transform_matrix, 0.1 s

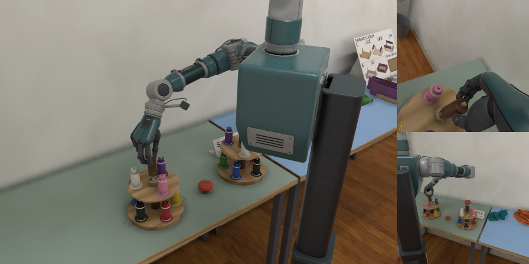R 443 -42 224, 0 0 -100, 0 100 0, 23, tips 15 26 124, 25 64 126, 6 64 125, -10 43 56, -22 42 51. Base. Camera -110 793 885, 36 -79 -50, -91 -41 -1
matrix: -1.000 -0.002 -0.005 0.443 -0.002 1.000 0.001 -0.042 0.005 0.001 -1.000 0.224; gripper: 0.023; thumb: 0.015 0.026 0.124; index: 0.025 0.064 0.126; middle: 0.006 0.064 0.125; ring: -0.010 0.043 0.056; little: -0.022 0.042 0.051
base: 0.000 0.000 0.000

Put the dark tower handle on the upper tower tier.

matrix: -1.000 -0.001 -0.005 0.443 -0.001 1.000 0.001 -0.042 0.005 0.001 -1.000 0.221; gripper: 0.008; thumb: 0.017 0.040 0.121; index: 0.023 0.054 0.123; middle: 0.006 0.059 0.124; ring: -0.011 0.044 0.056; little: -0.021 0.041 0.051
